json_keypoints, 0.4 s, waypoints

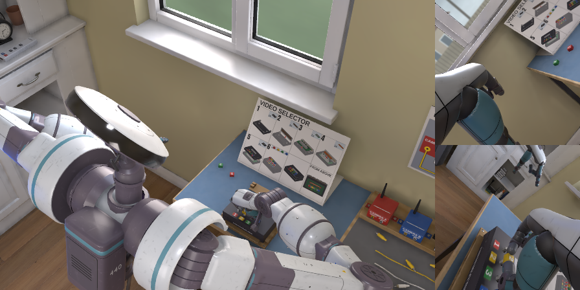R 537 -33 75, 26 9 -96, 7 99 11, 5, tips 24 40 132, 27 75 135, 9 56 79. L 533 432 127, 43 18 -88, -89 27 -37, 81, tips 21 11 153, 21 -127 153, 9 -54 93. Base. Camera -398 -633 1549, 56 43 -71, 60 -80 -1
{"right": {"points": [505.3, -44.1, 190.6, 536.1, -45.5, 73.9, 537.9, -21.1, 76.7], "thumb": [24.1, 40.2, 132.3], "index": [26.6, 74.5, 134.8], "middle": [8.8, 56.0, 78.9]}, "left": {"points": [481.8, 409.9, 233.5, 488.5, 445.6, 108.5, 578.2, 417.8, 146.3], "thumb": [20.9, 11.0, 152.6], "index": [21.3, -127.4, 153.5], "middle": [8.6, -53.9, 93.1]}, "base": [0.0, 0.0, 0.000]}

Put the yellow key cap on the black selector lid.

{"right": {"points": [505.4, -43.2, 182.3, 536.4, -42.3, 65.9, 537.8, -22.5, 68.2], "thumb": [25.2, 48.4, 129.1], "index": [27.7, 65.7, 130.6], "middle": [8.8, 56.1, 78.9]}, "left": {"points": [481.9, 410.0, 233.5, 488.4, 445.7, 108.4, 578.3, 417.9, 146.2], "thumb": [20.9, 11.0, 152.9], "index": [21.5, -127.8, 153.3], "middle": [8.6, -53.9, 92.8]}, "base": [-0.2, 0.0, 0.000]}
